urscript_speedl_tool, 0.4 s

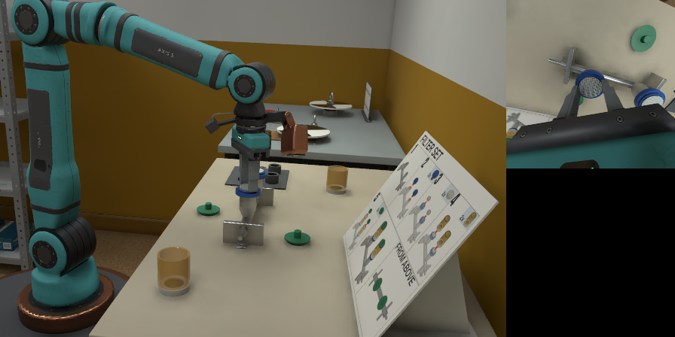R 4 370 1069, 0 100 0, -39 0 92, 40. Camera 1273, 1 30 95, 100 -4 0

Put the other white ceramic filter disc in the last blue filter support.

speedl(in_tool([-0.001, -0.001, 0.001, 0.00, 0.00, 0.00]), a=5)
rq_move(126)
